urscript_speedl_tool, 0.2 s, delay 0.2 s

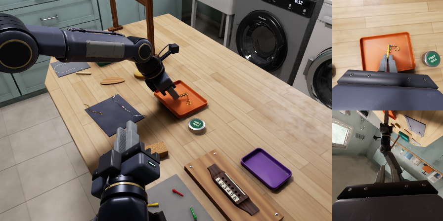R -78 367 356, -8 -1 100, -78 62 -6, 15. L 22 553 705, 48 86 19, 36 0 -93, 4. Camera 584, -1 66 75, 100 1 0

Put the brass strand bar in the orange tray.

speedl(in_tool([0.000, 0.000, 0.000, 0.00, 0.00, 0.00]), a=5) # right
rq_move(221) # right
speedl(in_tool([-0.008, -0.001, 0.016, 0.00, 0.00, 0.00]), a=5) # left
rq_move(254) # left
